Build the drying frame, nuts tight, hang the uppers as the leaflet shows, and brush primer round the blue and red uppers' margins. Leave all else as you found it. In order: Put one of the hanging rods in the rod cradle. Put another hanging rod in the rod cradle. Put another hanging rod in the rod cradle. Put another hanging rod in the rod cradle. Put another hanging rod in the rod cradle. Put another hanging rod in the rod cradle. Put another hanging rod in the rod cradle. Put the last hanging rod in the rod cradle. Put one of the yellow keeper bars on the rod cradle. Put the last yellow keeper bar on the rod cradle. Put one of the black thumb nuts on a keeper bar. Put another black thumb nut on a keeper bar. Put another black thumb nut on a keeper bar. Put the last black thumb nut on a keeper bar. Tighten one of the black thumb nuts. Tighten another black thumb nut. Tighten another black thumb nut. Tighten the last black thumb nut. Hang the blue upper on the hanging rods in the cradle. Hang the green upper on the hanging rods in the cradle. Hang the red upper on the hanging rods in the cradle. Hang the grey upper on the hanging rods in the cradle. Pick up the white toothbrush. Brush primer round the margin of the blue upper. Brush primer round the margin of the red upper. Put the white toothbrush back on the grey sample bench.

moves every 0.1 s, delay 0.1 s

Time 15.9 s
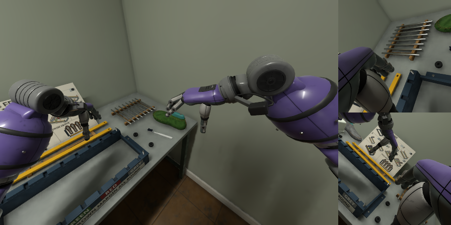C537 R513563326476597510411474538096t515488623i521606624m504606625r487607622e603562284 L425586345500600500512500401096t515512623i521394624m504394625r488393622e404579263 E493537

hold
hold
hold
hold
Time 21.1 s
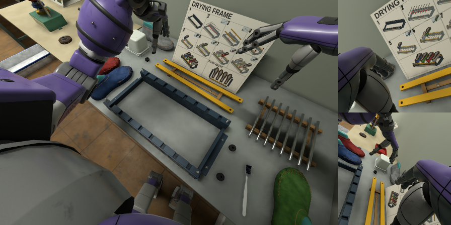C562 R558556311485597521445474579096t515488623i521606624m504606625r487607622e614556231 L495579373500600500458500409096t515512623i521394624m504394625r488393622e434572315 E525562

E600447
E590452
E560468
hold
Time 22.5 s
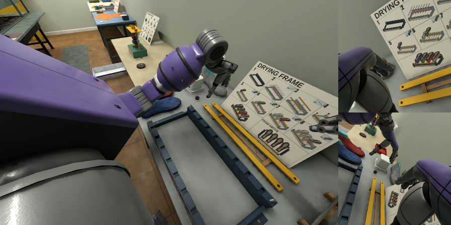C548 R582559280495597525480474594096t515488623i521606624m504606625r487607622e602559184 L549582361500600500426500433096t515512623i521394624m504394625r488393622e470576332 E548549

E370541
E354546
E351547
E362544
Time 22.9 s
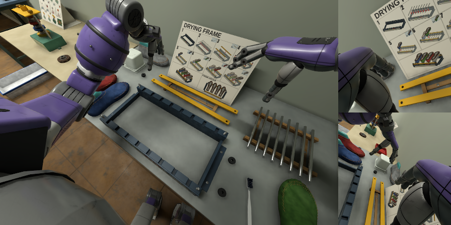C558 R547557318482597519434474571096t515488623i521606624m504606625r487607622e614557246 L476580370500600500471500404096t515512623i521394624m504394625r488393622e424573304 E517558

E384537
E416527
hold
hold
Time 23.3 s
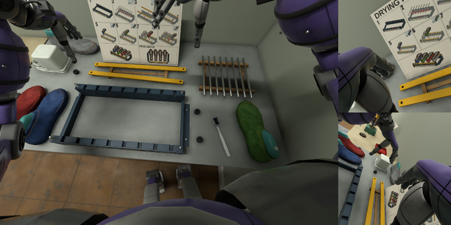C567 R504555332475597508409474532096t515488623i521606624m504606625r487607622e596555300 L417578346500600500519500402096t515512623i521394624m504394625r488393622e402571263 E489567

hold
hold
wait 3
E501496
E506478
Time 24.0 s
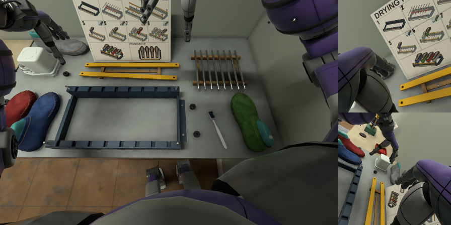C568 R500555332475597507408474528096t515488623i521606624m504606625r487607622e593555304 L413578342500600500523500403096t515512623i521394624m504394625r488393622e401571259 E487568

E515451
E522430
E523428
E516448
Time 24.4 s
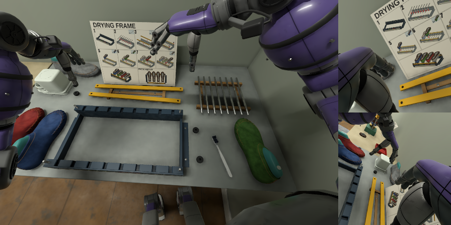C556 R506557329476597509410474534096t515488623i521606624m504606625r487607622e597557295 L419580345500600500517500401096t515512623i521394624m504394625r488393622e402574262 E490556

hold
hold
hold
hold
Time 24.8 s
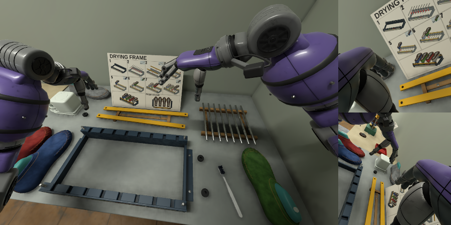C548 R510559327476597510411474538096t515488623i521606624m504606625r487607622e600559289 L424582346500600500512500401096t515512623i521394624m504394625r488393622e403576265 E493549

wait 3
Rr500499500
Ri501500500m501500500r500482501
Ri502500500r501452490
Rm502500500r502437461
Ri502500500r502455449
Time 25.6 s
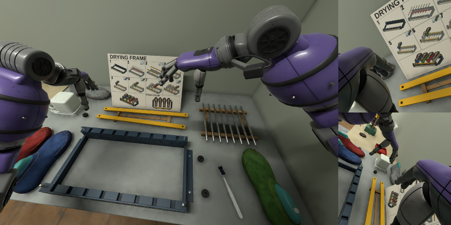C548 R510559327476597510411474538096t515488623i522605624m505606625r488573619e600559289 L424582346500600500512500401096t515512623i521394624m504394625r488393622e403576265 E493549

Rr502481460
Rr501498479
hold
R501501501t500502501i500495501m500498500r500500495
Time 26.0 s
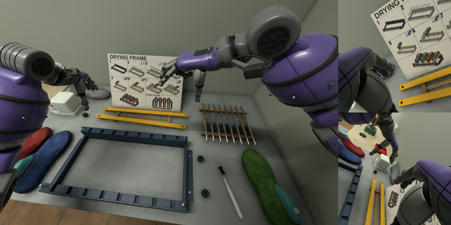C548 R510559327476597510411474538096t515488623i524605624m506606625r490540569e600559289 L424582346500600500512500401096t515512623i521394624m504394625r488393622e403576265 E493549

R507511505500499499500t500507501i500489501m500492500
R514522510499497497500t500511501i500486501m500488500
R520532515499496496500t500512501i500488500m500488500
R523538518499495496500t500512500i500489500m500488500
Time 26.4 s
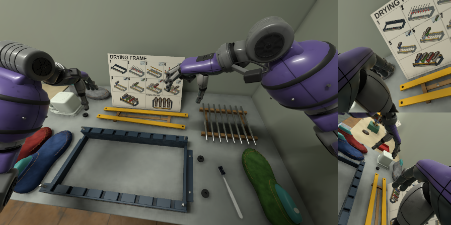C548 R514565330478597509409477535083t515496624i524593626m506597625r490540566e601560287 L424582346500600500512500401096t515512623i521394624m504394625r488393622e403576265 E493549

R525541520499495496500t500512500i500489500m500488500
R525541520499495495500t500512500i500489500m500488500
R525541519499495495500t500512500i500489500m500488500
R525540519499495495500t500511500i500488500m500488500
